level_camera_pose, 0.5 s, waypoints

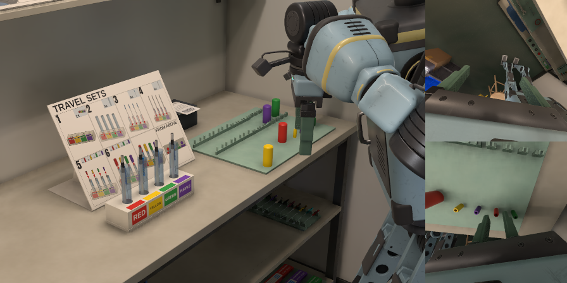R 339 748 1957, 0 100 -1, 28 0 96, 28. L 169 426 1016, 0 100 0, 6 0 100, 110. Base. Camera 807, 0 40 92, 100 -1 0
R585687739500600499528500596028 L542606504500600500506500600110 B500500500

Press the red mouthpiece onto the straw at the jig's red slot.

R585694739500600500528500596028
